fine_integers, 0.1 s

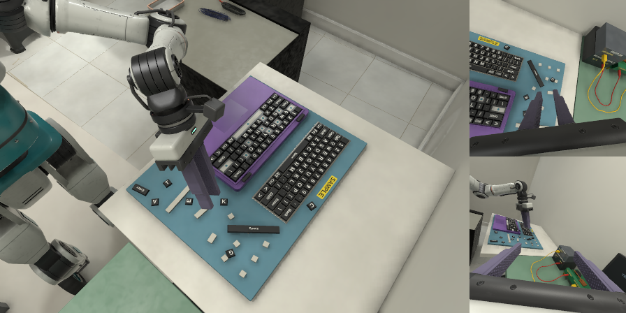R 432 -206 1117, 54 82 -19, 83 -48 29, 128. L 546 236 990, 44 -16 -88, 31 -90 31, 27. Base. Camera 747 79 1559, -33 39 -86, 79 62 -2
43179,-20564,111694,-17141,-12832,-16660,12800,54553,23648,99036,27756,5493,6020,2663,0,0,0

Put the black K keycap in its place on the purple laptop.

43175,-20558,111696,-17129,-12830,-16660,12800,54564,24892,95910,28783,7054,5492,2663,-25,0,1
